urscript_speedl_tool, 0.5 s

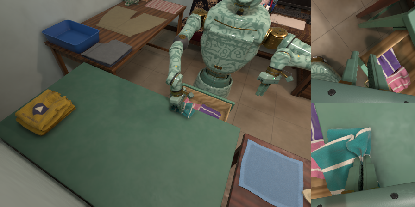R 174 754 590, 29 94 -17, -48 0 -87, 4. L 610 670 651, -17 94 -30, -94 -24 -24, 18. Base. Camera 1541, 3 77 64, 100 -3 0

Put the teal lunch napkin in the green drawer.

speedl(in_tool([0.000, 0.000, -0.001, 0.00, 0.00, 0.00]), a=5) # right
rq_move(228) # right
speedl(in_tool([0.000, 0.000, 0.000, 0.00, 0.00, 0.00]), a=5) # left
rq_move(214) # left
set_base([0.000, 0.000, 0.000])
